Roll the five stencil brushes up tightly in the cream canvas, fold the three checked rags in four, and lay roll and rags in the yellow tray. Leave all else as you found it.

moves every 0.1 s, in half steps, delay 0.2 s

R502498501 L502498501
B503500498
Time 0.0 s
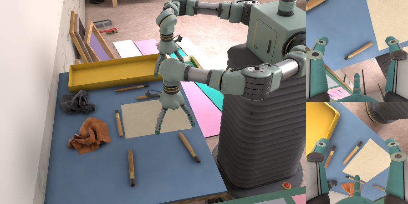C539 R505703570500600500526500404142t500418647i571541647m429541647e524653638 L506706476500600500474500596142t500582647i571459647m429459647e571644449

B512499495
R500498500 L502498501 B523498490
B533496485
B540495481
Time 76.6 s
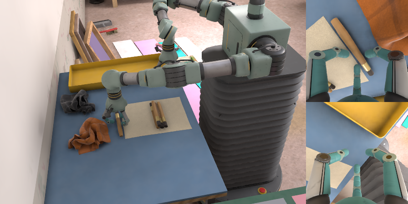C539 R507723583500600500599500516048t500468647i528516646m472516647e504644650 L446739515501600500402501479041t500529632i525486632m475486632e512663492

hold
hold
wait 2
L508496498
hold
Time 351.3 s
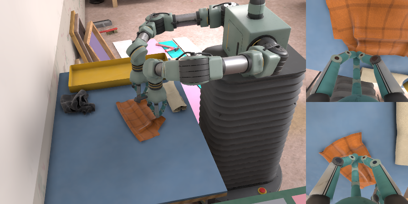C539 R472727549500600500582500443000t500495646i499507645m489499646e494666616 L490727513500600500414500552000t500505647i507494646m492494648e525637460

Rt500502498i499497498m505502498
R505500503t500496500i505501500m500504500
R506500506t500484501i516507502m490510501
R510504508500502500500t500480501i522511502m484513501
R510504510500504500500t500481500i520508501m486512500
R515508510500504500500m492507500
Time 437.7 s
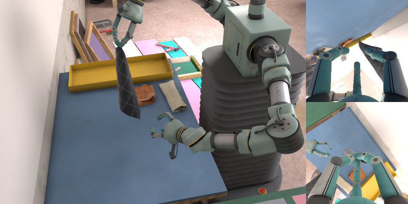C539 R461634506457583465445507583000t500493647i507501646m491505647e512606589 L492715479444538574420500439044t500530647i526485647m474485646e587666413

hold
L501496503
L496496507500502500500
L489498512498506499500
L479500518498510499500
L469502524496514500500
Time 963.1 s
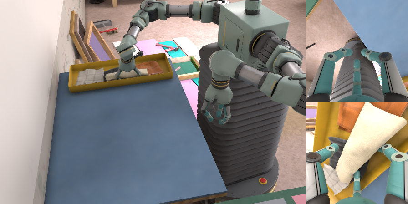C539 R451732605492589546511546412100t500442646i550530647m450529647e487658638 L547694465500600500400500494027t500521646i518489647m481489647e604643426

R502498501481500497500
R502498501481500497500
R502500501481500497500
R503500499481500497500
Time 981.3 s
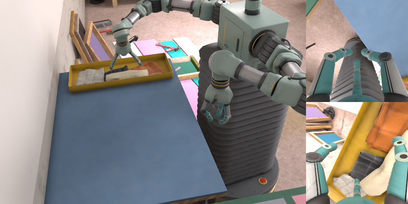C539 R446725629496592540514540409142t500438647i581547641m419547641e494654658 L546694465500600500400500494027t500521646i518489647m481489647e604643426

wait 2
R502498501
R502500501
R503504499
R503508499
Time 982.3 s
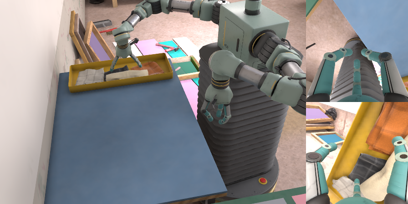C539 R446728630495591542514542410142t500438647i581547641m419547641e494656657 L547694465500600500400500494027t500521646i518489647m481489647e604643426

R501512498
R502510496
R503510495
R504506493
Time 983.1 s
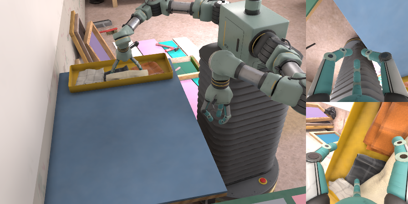C539 R447732628495591542515542411142t500438647i581547641m419547641e493659656 L547694465500600500400500494027t500521646i518489647m481489647e604643426

R504498489
R503498490
R504496493
hold
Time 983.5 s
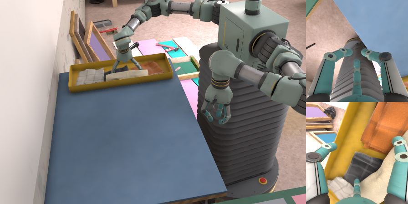C539 R447732626495591542515542411142t500438647i581547641m419547641e492659655 L547694465500600500400500494027t500521646i518489647m481489647e604643426

R504496497
hold
hold
hold
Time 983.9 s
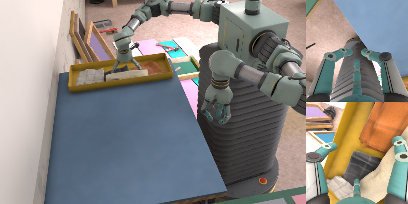C539 R447732625495591542515542411142t500438647i581547641m419547641e492659654 L547694465500600500400500494027t500521646i518489647m481489647e604643426

R502498501
hold
R502498496
hold
R503496495
R503496495
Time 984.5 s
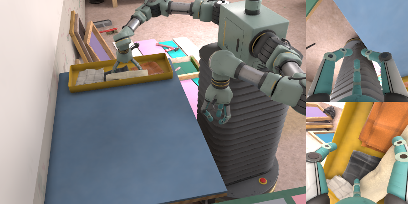C539 R447732624495591542515542411142t500438647i581547641m419547641e492659654 L547694465500600500400500494027t500521646i518489647m481489647e604643426

R504496493
R504498493
R502498492
R502498492
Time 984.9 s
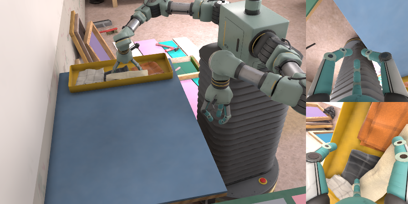C539 R447732623495591542515542411142t500438647i581547641m419547641e492659653 L547694465500600500400500494027t500521646i518489647m481489647e604643426

R504496493
R503496495
R502496496
hold
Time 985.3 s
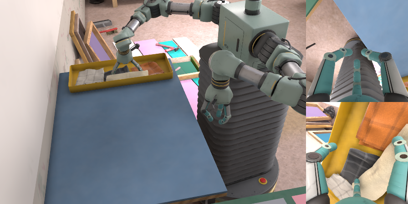C539 R448732622495591542515542411142t500438647i581546641m419547641e491659652 L547694465500600500400500494027t500521646i518489647m481489647e604643426

R503498499
hold
hold
hold
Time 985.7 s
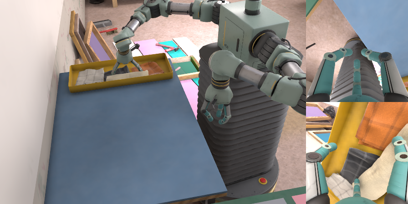C539 R448731621495591542515542411142t500438647i581546641m419546641e491659651 L547694465500600500400500494027t500521646i518489647m481489647e604643426

hold
hold
hold
hold
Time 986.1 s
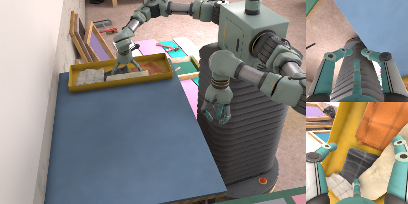C539 R448732621495591542515542411142t500438647i581546641m419546641e491659651 L547694465500600500400500494027t500521646i518489647m481489647e604643426

hold
R501496503
R501494507
R500492512
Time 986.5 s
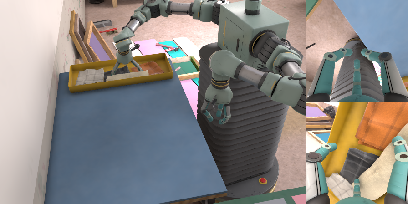C539 R448732621495591542515542411142t500438647i581546641m419546641e491659651 L547694465500600500400500494027t500521646i518489647m481489647e604643426

R501492514499502502500
R499488513
R500484512
R501480510498500499500
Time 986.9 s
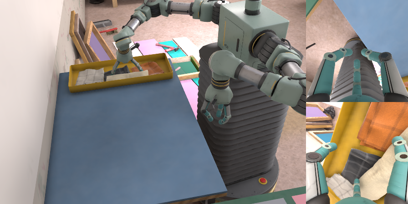C539 R448731623495591542514542410142t500438647i581546641m419546641e491658653 L547694465500600500400500494027t500521646i518489647m481489647e604643426

R502480508496500498500
R501478507496500500500
R502478505496500500500
R502478505
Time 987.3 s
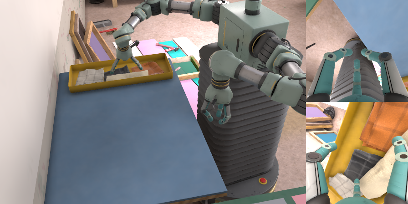C539 R447728624495591541514541410142t500438647i581546641m419546641e492657654 L547694465500600500400500494027t500521646i518489647m481489647e604643426

R502480505496500498500
R502482505
R500484504497500501500
R500486504497500501500
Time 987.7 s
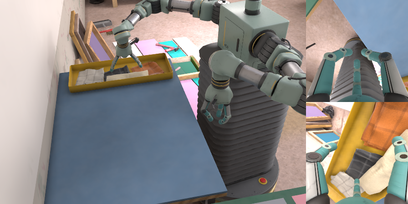C539 R447724625496592538514539409142t500438647i581546641m419546641e493655656 L547694465500600500400500494027t500521646i518489647m481489647e604643426

R501490503
hold
R502496501
hold
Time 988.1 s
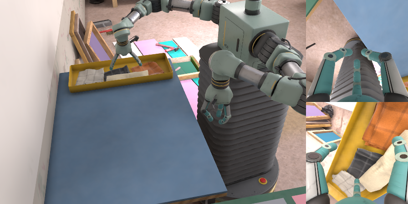C539 R447723625495593537514538408142t500438647i581546641m419546641e494654657 L547694465500600500400500494027t500521646i518489647m481489647e604643426

hold
Rt500494500i483490506m518490506
R503500499498500499500i480489506m521489506
Rt500495500i483490504m517491504
R503502499496500500500t500497500i490494501m510494501
R503504499i496498500m504498500
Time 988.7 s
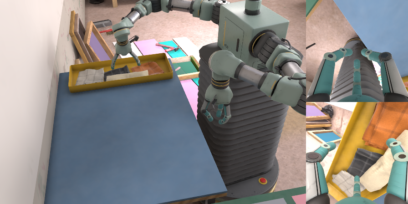C539 R447722625496593537514537408132t500434647i568539646m433539646e494654657 L547694465500600500400500494027t500521646i518489647m481489647e604643426

R504504497496500500500t500494500i497498500m503498500
R502504496496500500500t500502501i493496501m506496501
R502504496496500500500t500502500i499499500m501499500
R501504498496500500500t500505500i496498500m504498500
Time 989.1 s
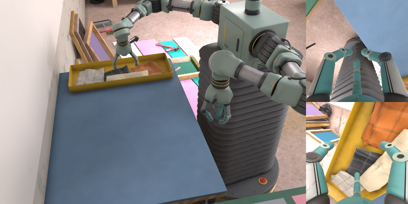C539 R447724625496594535514535408121t500429647i558534647m442534647e494654658 L547694465500600500400500494027t500521646i518489647m481489647e604643426

R503504499496500500500t500512500i486492500m514492500
R503504499494500499500t500503500i498499500m502499500
R504506497t500499499i506503499m494503499
R504506497496500500500t500495499
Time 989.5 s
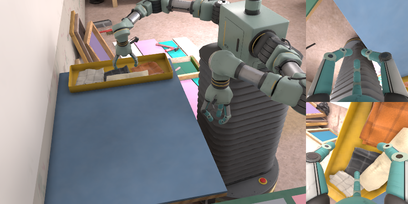C539 R447724624496594533514533407112t500433647i554531647m446531647e494656658 L547694465500600500400500494027t500521646i518489647m481489647e604643426

R502504496496500500500
R501502498496500500500
R501502498496500500500i501501500
R503502499
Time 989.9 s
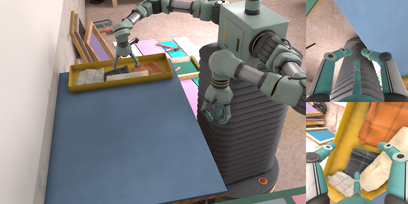C539 R447726623496595530515530406114t500434647i556532646m444532647e494657659 L547694465500600500400500494027t500521646i518489647m481489647e604643426

hold
hold
hold
R502500501
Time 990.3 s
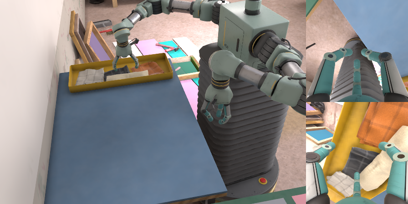C539 R447727623497596528515528405116t500434647i557533646m443533646e495657660 L547694465500600500400500494027t500521646i518489647m481489647e604643426

R502502501498500499500
R502504501
R502506501
R502510501497500501500
R503510499
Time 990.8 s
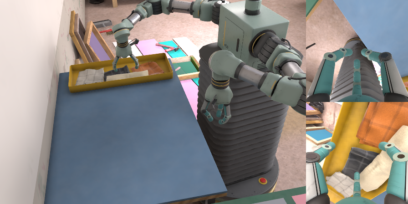C539 R447727623497596527515527405116t500434647i557533646m443533646e495658660 L547694465500600500400500494027t500521646i518489647m481489647e604643426

R503510499
R503510499
R502512501498500499500
R500512500
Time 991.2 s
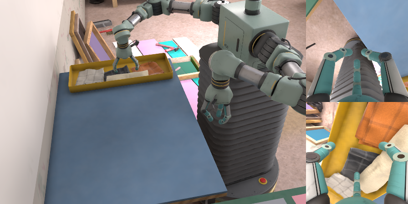C539 R448730623497596526515526405116t500434647i557533646m443533646e495659660 L547694465500600500400500494027t500521646i518489647m481489647e604643426

R501510498
R503508495
R504506493
R505504491
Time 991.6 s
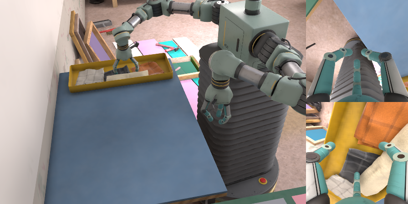C539 R447732622497597525515526404116t500434647i557533646m443533646e495661660 L547694465500600500400500494027t500521646i518489647m481489647e604643426

R504500489
R504498489
R504498489
R504498489
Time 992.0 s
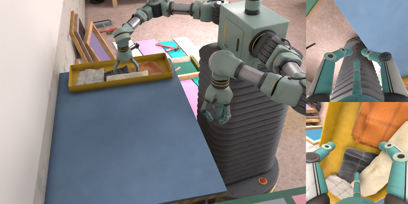C539 R448733620497597525515526404116t500434647i557533646m443533646e494662659 L547694465500600500400500494027t500521646i518489647m481489647e604643426

R505498487
R505496487
R504496489
R503498490
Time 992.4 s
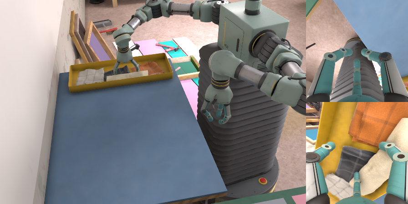C539 R448733618497597526515526404116t500434647i557533646m443532646e494662657 L547694465500600500400500494027t500521646i518489647m481489647e604643426

Rm500501500
R502498496
hold
hold
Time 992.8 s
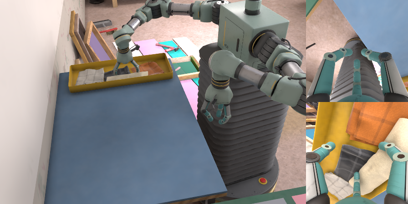C539 R448733617497597526515526404116t500434647i557533646m443532646e493662656 L547694465500600500400500494027t500521646i518489647m481489647e604643426

Rm500501500
hold
Rm500502500
hold
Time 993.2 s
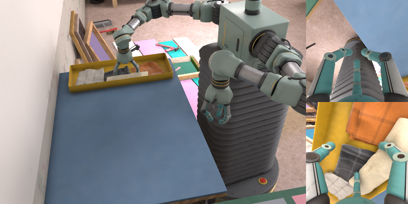C539 R448733616497597525515526404116t500434646i557533646m443533646e493662656 L547694465500600500400500494027t500521646i518489647m481489647e604643426

hold
hold
hold
R503498499
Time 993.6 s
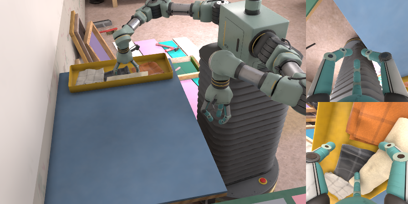C539 R448733616497597525515526404116t500434646i557533646m443534646e493662656 L547694465500600500400500494027t500521646i518489647m481489647e604643426

hold
R504498497m500500501
R504498497
R503498495
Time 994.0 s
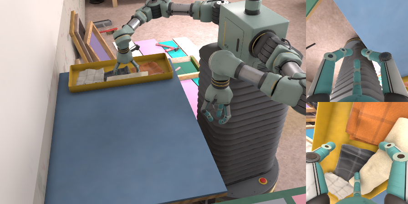C539 R448733616497597525515526404116t500434646i557533646m443534647e493662656 L547694465500600500400500494027t500521646i518489647m481489647e604643426

R503498495m501500500
R503496495
R503496495
R503496495m500501499
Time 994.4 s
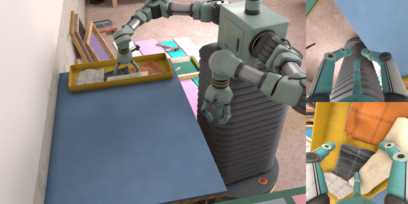C539 R449733615497597525515526404116t500434646i557533646m443533647e493662655 L547694465500600500400500494027t500521646i518489647m481489647e604643426

R503498495
R503498495499498502500
R504498493
R503496495i500501500
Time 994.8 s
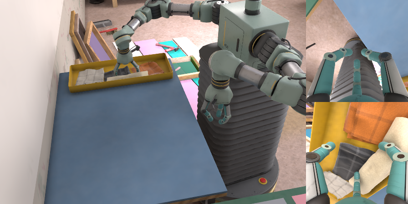C539 R449733614497597525515526404115t500434647i557533646m444532647e492662655 L547694465500600500400500494027t500521646i518489647m481489647e604643426

R503496495m499502500
hold
hold
hold
